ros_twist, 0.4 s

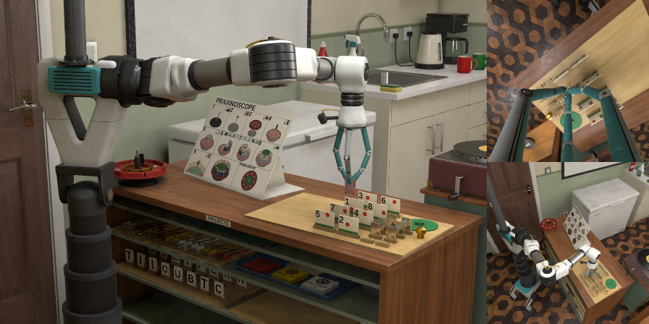R 192 -686 981, 0 -1 -100, 100 -7 0, 0, tips 0 -9 199, 5 3 198, -4 3 199. Base. Camera -1827 -902 1543, 94 24 -25, 24 -97 0

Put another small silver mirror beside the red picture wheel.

twist: {linear: {x: 0.164, y: 0.224, z: 0.005}, angular: {x: 0.02, y: -0.01, z: 0.85}}
gripper: {position: 0.001}
thumb: {thumb_x: 0.000, thumb_y: 0.000, thumb_z: 0.000}
index: {index_x: 0.000, index_y: 0.000, index_z: 0.000}
middle: {middle_x: 0.000, middle_y: 0.000, middle_z: 0.000}
cmd_vel: {linear: {x: 0.000, y: 0.000}, angular: {z: 0.000}}
